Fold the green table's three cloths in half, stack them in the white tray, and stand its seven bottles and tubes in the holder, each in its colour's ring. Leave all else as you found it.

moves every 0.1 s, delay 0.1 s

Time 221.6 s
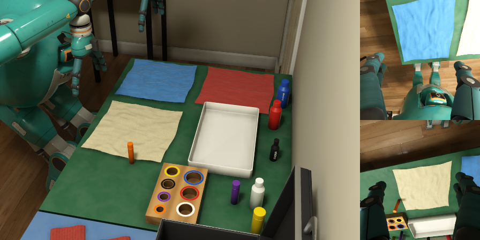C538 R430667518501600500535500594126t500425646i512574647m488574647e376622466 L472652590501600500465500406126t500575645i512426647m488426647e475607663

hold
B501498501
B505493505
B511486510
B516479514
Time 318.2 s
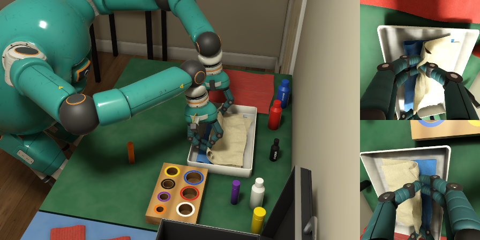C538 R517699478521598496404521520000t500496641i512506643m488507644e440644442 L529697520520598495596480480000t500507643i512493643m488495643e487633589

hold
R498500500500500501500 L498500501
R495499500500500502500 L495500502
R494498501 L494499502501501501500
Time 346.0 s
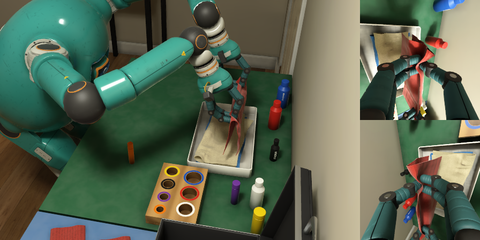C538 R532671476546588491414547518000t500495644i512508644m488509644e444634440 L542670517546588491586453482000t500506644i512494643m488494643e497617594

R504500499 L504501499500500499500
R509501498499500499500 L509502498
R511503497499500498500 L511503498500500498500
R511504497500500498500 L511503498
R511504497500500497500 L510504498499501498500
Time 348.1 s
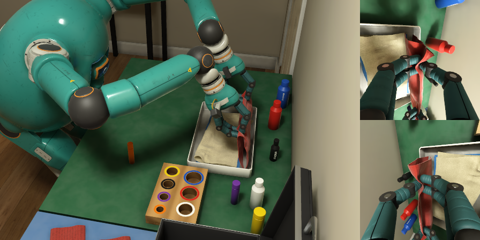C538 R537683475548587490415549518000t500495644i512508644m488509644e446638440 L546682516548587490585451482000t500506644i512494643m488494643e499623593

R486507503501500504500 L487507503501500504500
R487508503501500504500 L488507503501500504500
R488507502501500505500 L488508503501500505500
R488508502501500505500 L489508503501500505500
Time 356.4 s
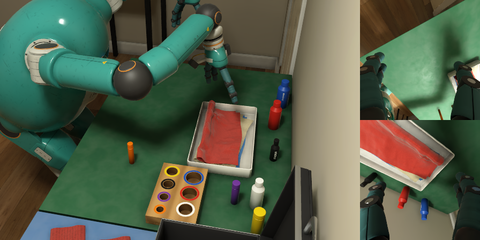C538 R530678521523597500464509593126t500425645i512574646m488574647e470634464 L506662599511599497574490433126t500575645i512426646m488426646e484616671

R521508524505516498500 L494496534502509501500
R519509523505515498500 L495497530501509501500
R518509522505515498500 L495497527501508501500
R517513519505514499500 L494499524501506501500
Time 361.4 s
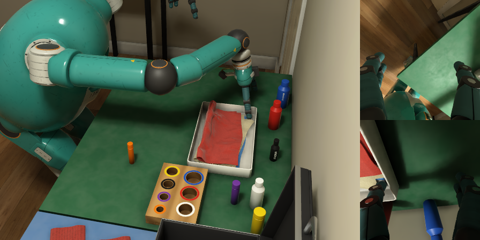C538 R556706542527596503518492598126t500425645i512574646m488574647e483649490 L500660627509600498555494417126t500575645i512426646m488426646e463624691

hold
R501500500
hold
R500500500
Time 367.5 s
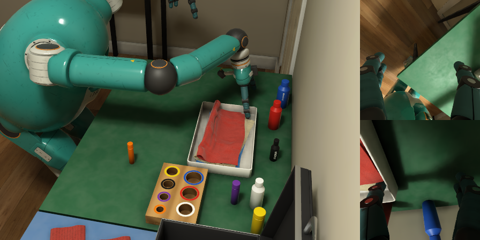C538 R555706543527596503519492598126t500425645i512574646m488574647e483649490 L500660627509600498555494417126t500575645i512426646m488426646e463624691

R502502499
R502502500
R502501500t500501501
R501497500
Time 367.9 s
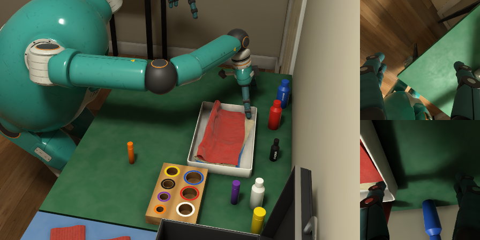C538 R555706543527596503519492598126t500425645i512574646m488574647e483649491 L500660627509600498555494417126t500575645i512426646m488426646e463624691

R500491501
R500484501
R500480501t500499499
R500486501
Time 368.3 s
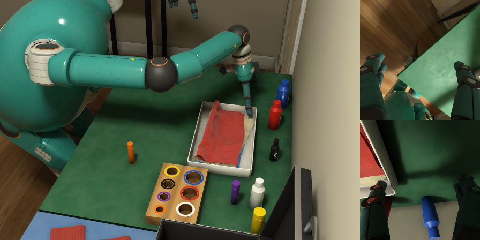C538 R556701543527596504518491598126t500426646i512574646m488574647e483648491 L500660627509600498555494417126t500575645i512426646m488426646e463624691

hold
R500500500
hold
hold
R497499499
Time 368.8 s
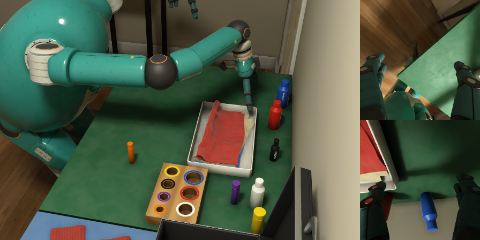C538 R556698543527596504518491598126t500425645i512574646m488574647e483646491 L500660627509600498555494417126t500575645i512426646m488426646e463624691

R494497497
R492496495
R492496495e498494491
R491497496
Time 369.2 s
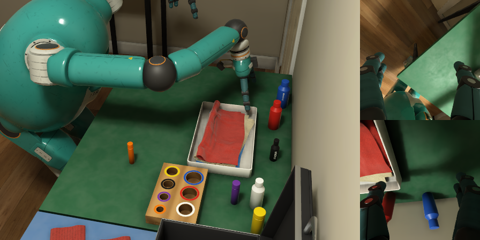C538 R553697542527596504518491598126t500425645i512574646m488574647e483646489 L500660627509600498555494417126t500575645i512426646m488426646e463624691

R490497497499500500500
R489497497
R489497497
R489498497
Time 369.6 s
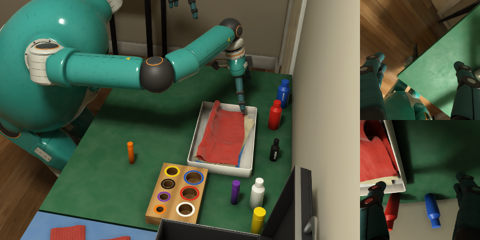C538 R549696540527596503518492598126t500425645i512574646m488574647e481644485 L500660627509600498555494417126t500575645i512426646m488426646e463624691

R488500497
R488501498
R487502499
R487502499
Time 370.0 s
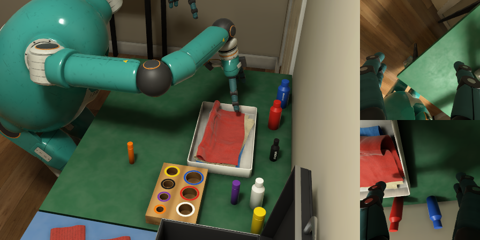C538 R544696539527596503518492598126t500425645i512574646m488574647e480644480 L500660627509600498555494417126t500575645i512426646m488426646e463624691

R486503499
R486503500
R486503501
R487502501
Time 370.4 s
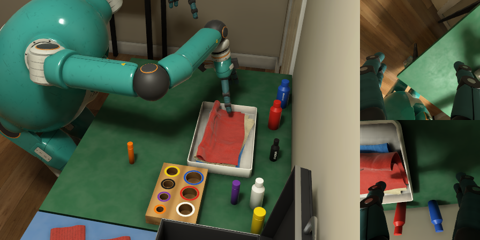C538 R538697539527596503518492598126t500425645i512574646m488574647e478644476 L500660627509600498555494417126t500575645i512426646m488426646e463624691

R487502501
R487502502
R487502503
R488502503e499497498
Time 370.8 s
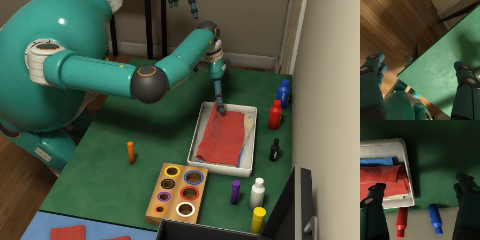C538 R532697540527596503518491598126t500425645i512574646m488574647e477645474 L500660627509600498555494417126t500575645i512426646m488426646e463624691

R488502502
R489502502
R490503502
R492505502
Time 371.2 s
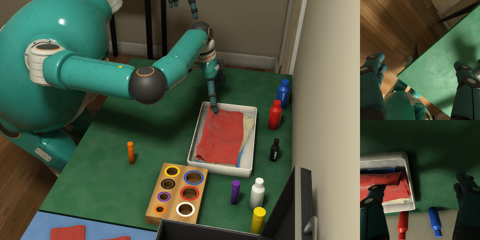C538 R527698541527596503518491598126t500425645i512574646m488574647e477644472 L500660627509600498555494417126t500575645i512426646m488426646e463624691

R493506502
R493507502
R495506501
R497503500
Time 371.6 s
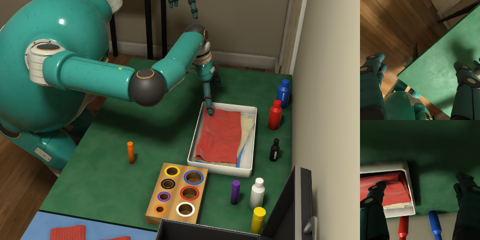C538 R524701542527596503518491598126t500425645i512574646m488574647e476645472 L500660627509600498555494417126t500575645i512426646m488426646e463624691

R499501500
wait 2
R500494501
R499488501
R499484500
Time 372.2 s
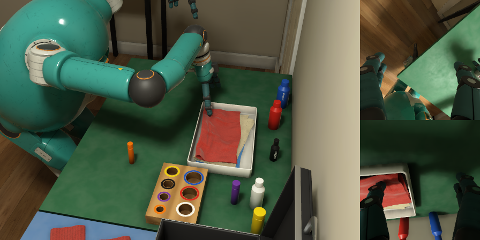C538 R524701542527596503518491598126t500425645i512574646m488574647e476645471 L500660627509600498555494417126t500575645i512426646m488426646e463624691

R500483499
R501482497
R500482496
R500484495
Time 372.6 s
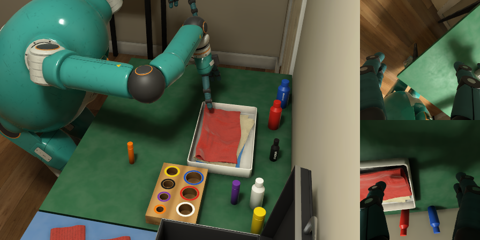C538 R524693541527596503518491598126t500425645i512574646m488574647e476642471 L500660627509600498555494417126t500575645i512426646m488426646e463624691

R500487495
R501492497
hold
R500500500
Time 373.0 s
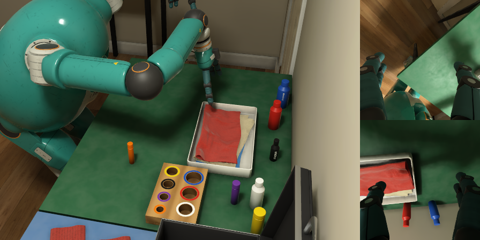C538 R524688539527596503518491598126t500425645i512574646m488574647e475639470 L500660627509600498555494417126t500575645i512426646m488426646e463624691

hold
R499500499t500505500i500495500m500496500
R496496495499500501500t500513500i500488500m500488500
R492492490499501502500i500488500m500488500e494491491
R489490487500501502500t500510500i500489500m500489500
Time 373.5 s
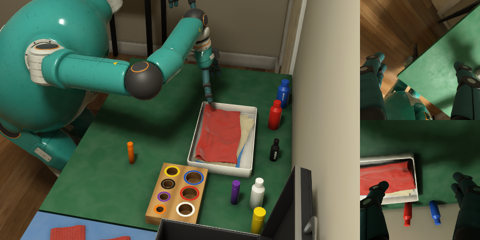C538 R523687538526596503518492598116t500433646i512566647m488566647e475639470 L500660627509600498555494417126t500575645i512426646m488426646e463624691

R488490486500501502500t500507500i500489500m500489500
R488490484500501503500t500506500i500489500m500489500
R487489484499501503500t500505500i500489500m500489500
R486489483499502503500t500505500i500489500m500489500
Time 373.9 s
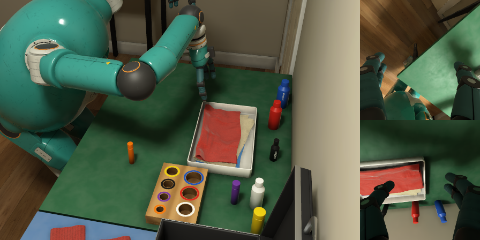C538 R518682531523597502520493598094t500442646i512553647m488553647e471636464 L500660627509600498555494417126t500575645i512426646m488426646e463624691

R485489483t500507500i500488500m500489500
R484489481500502503500t500508500i500488500m500489500
R483491480500502503500t500509500i500488500m500489500
R483492480499502503500t500509500i500488500m500488500
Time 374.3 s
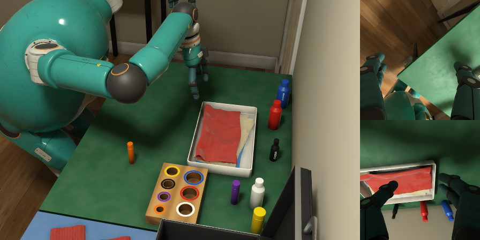C538 R511678524520598501523494597074t500450646i512540647m488541647e466633458 L500660627509600498555493417126t500575645i512426646m488426646e463624691

R483493480499502503500t500509500i500488500m500488500
R482495480499502504500t500509500i500495500m500490500
R481497479500502504500t500511500i500495500m500494500
R481498478500501503500t500512500i500497500m500496500
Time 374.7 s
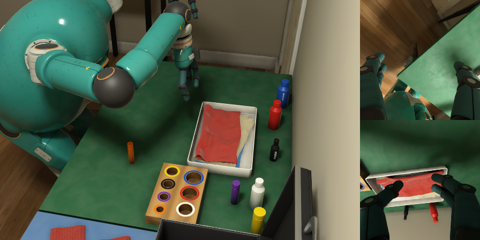C538 R503675515515599499526497597052t500460646i512529647m488529647e459632452 L500660627509600498555493417126t500575645i512426646m488426646e463624691

R480500478500501503500t500505500i500499500e478495484
R480500479500502503500t500505499i500493499m500494499e476495483
R480500479500502502500t500504500i500499500m500500499
R480501478500502502500t500506499i500496499m500497499
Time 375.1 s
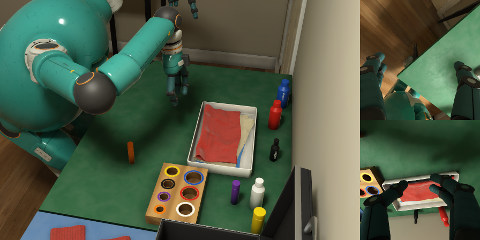C538 R495675505512599499528497596039t500469646i512525647m488524647e450631444 L500660627509600498555493417126t500575645i512426646m488426646e463624691

R479501478500502503500t500511497i500493498m500494498
R479502479500502503500t500501500i500501500m500502500
R480503480500501503500m500503501
R480503480500501502500i500505501
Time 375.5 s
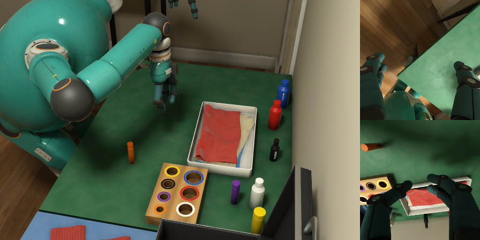C538 R486675496508600499531498595029t500476644i512522646m488522645e439631438 L500660627509600498555494417126t500575645i512426646m488426646e463624691

R480503480501502502500
R480504480501502502500
R480505481500501503500
R481506482500501503500
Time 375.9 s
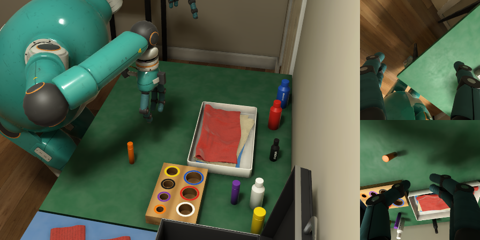C538 R477677487506600500533499594036t500473645i512526646m488526647e426630433 L500660627509600498555493417126t500575645i512426646m488426646e463624691

R482506483500502502500
R483506483500502502500
R483507484500501502500
R484507485500501502500
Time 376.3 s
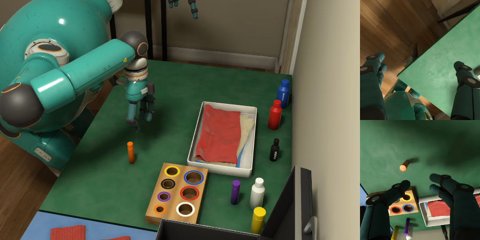C538 R470679479502600499535500594036t500473645i512526646m488526647e413629431 L500660627509600498555493417126t500575645i512426646m488426646e463624691

R485507486500501502500
R486508487500501502500
R488507489
R493504493
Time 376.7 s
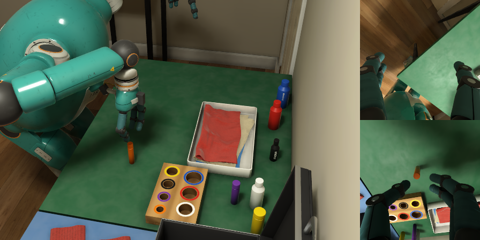C538 R463683473500600499536501593036t500473645i512526646m488526647e403628431 L500660627509600498555494417126t500575645i512426646m488426646e463624691

hold
hold
hold
R500503500500501500500
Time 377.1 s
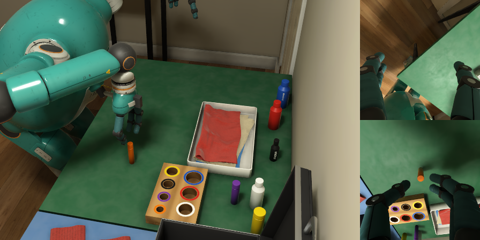C538 R462683472500600499536501593036t500473645i512526646m488526647e400627431 L500660627509600498555494417126t500575645i512426646m488426646e463624691

R500507499
R500509499
R501510499501500500500
R501511499
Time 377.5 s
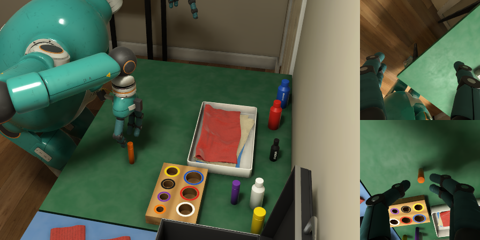C538 R462686472500600499537501593036t500473645i512526646m488526647e399627431 L500660627509600498555494417126t500575645i512426646m488426646e463624691

R501511498
R500511499500501500500
R500510499
R500509499
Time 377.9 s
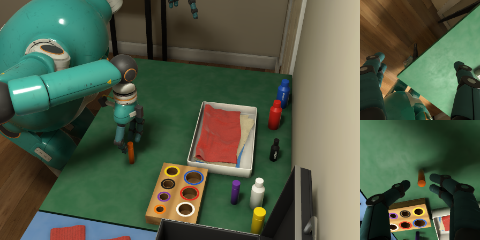C538 R462691472499600500538500593036t500473645i512526646m488526647e399627431 L500660627509600498555494417126t500575645i512426646m488426646e463624691

R501508500
R500505500
hold
R500500500
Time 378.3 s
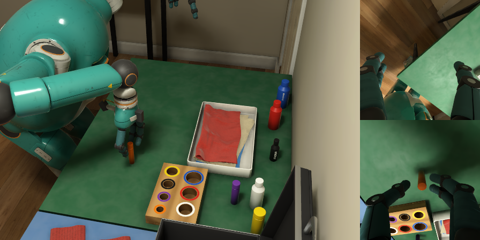C538 R462694471500600500538500593036t500473645i512526646m488526647e400628431 L500660627509600498555494417126t500575645i512426646m488426646e463624691

hold
Rt500504500i500496500m500496500
Rt500505500m500495500
Rt500505500i500496500m500495500
Rt500505500i500495500m500495500
Rt500505500m500495500
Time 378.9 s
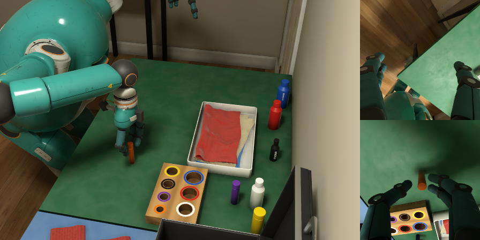C538 R463694471500600500538500593028t500477645i512522646m488522647e400628431 L500660627509600498555494417126t500575645i512426646m488426646e463624691

Rt500505500i500496500m500495500
Rt500505500i500496500m500495500
Rt500505500i500496500m500495500
Rt500505500i500496500m500495500
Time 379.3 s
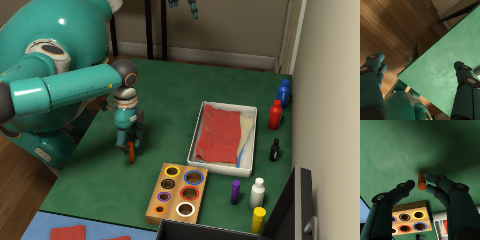C538 R463694471500600500538500593018t500483645i512518646m488516647e400628431 L500660627509600498555494417126t500575645i512426646m488426646e463624691

Rt500505500i500496500m500495500
Rt500505500i500496500m500494500
Rt500505500i500496500m500494500
Rt500499500i500495500m500494500
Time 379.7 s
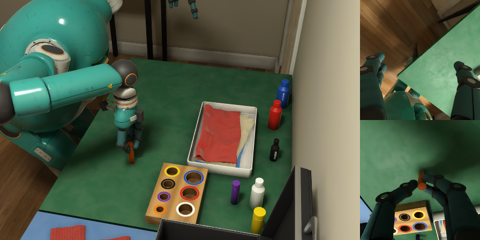C538 R463694471500600500538500593008t500488646i512514646m488511647e400628431 L500660627509600498555494417126t500575645i512426646m488426646e463624691

Rt500503498i500498499m500498498
Rt500506497i500496498m500497497
Rt500511495i500496497m500496497
Rt500509496i500495498
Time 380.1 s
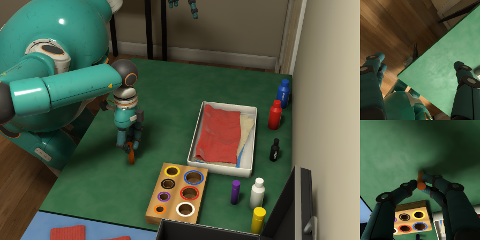C538 R463694471500600500538500593005t500488645i512512646m488509646e400628431 L500660627509600498555494417126t500575645i512426646m488426646e463624691

Rt500508497i500494498
Rm500495498
hold
Rt500506497
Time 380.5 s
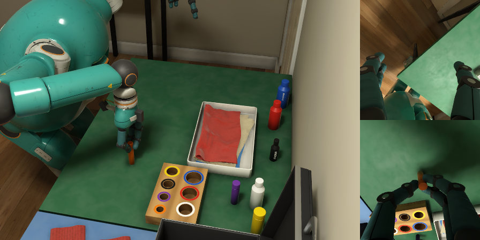C538 R463694471500600500538500593003t500491645i512513646m488509646e400628431 L500660627509600498555494417126t500575645i512426646m488426646e463624691

R500498500
R500491500
R500483500
R500482499
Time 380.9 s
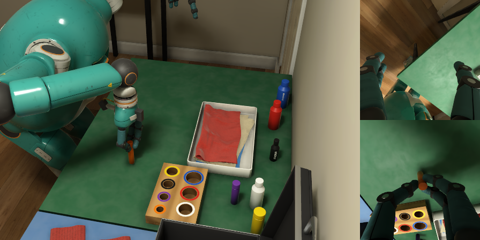C538 R463692471500600500538500593003t500490644i512513646m488509646e399628431 L500660627509600498555494417126t500575645i512426646m488426646e463624691

R501484496501499500500
R504486490502499499500
R508487482502500499500
R511489474502500500500
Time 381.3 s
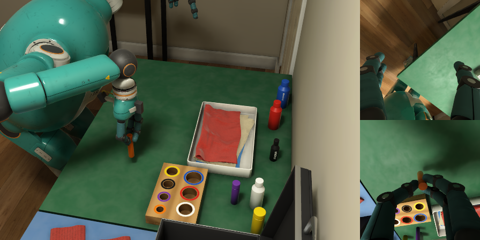C538 R463685469500600502537498593003t500490644i512513646m488509646e397627431 L500660627509600498555494417126t500575645i512426646m488426646e463624691

R513491469502500500500
R514493466502500500500
R515495465502499499500t500506498i500493497
R516498466
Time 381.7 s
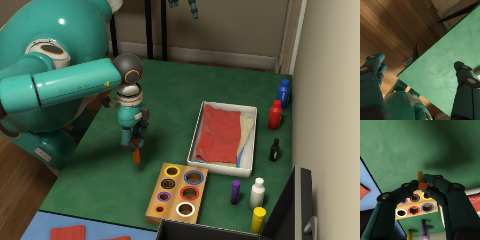C538 R469681457500600505537495593003t500490644i512513646m488509646e397626432 L500660627509600498555494417126t500575645i512426646m488426646e463624691

R516499466500500500500
R517500464
R517500462t500504498i500495498m500498499
R516500464500500499500
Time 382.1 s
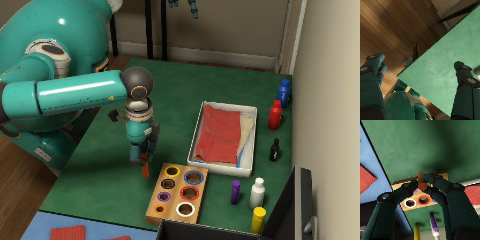C538 R476680442500600506537494593003t500490645i512512646m488508646e401628431 L500660627509600498555494417126t500575645i512426646m488426646e463624691

R516499467
R514499471t500506498m500497499
R511500477t500505498
R507500484m500498499
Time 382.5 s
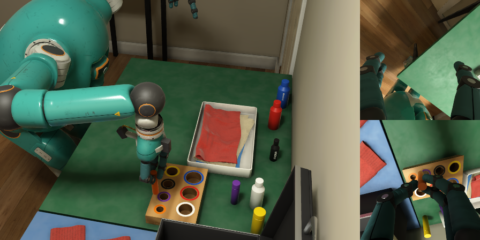C538 R482680427501600507537493593004t500490645i512512646m488509646e407630430 L500660627509600498555494417126t500575645i512426646m488426646e463624691

R505501490
R502506495
R501512499
R500509500
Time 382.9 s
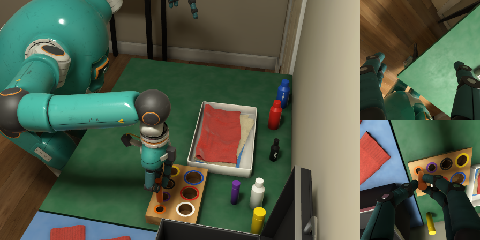C538 R485682422501600506537494593004t500490645i512513646m488509646e410632430 L500660627509600498555494417126t500575645i512426646m488426646e463624691

R500503500
hold
hold
R500502500499500500500
R500503500
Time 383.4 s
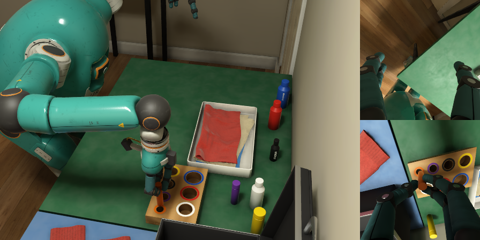C538 R485684422501600506537494593004t500490645i512513646m488509646e410632430 L500660627509600498555494417126t500575645i512426646m488426646e463624691

R500504499499500501500
R500505499499500501500
R500505499498500500500
R500504500
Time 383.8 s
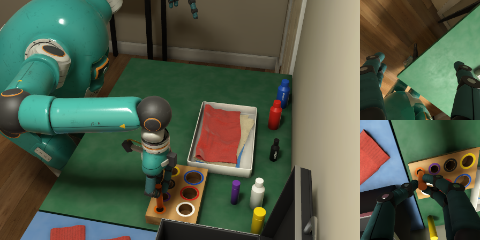C538 R485686422500600505537496593004t500490645i512513646m488509646e410632430 L500660627509600498555494417126t500575645i512426646m488426646e463624691

R499502500
R500500500500500501500
hold
hold
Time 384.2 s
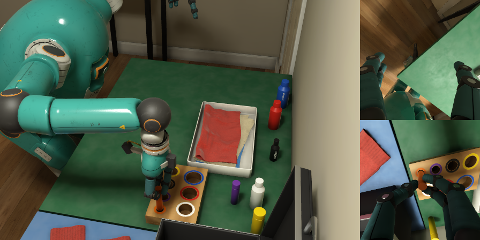C538 R484687422500600503537497593004t500490645i512513646m488509646e410632430 L500660627509600498555494417126t500575645i512426646m488426646e463624691

R500501500
R500502500
R500503500
R500504500
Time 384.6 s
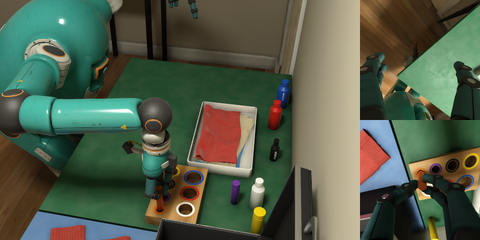C538 R485687422500600503537497593004t500490645i512513646m488509646e410632430 L500660627509600498555494417126t500575645i512426646m488426646e463624691

R500504500
R500504500
R500505500
R500505500
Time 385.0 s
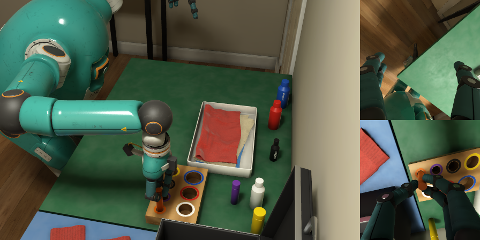C538 R485689422500600503537497593004t500490645i512513646m488509646e410633430 L500660627509600498555494417126t500575645i512426646m488426646e463624691

hold
hold
Ri500494498m500498500
hold
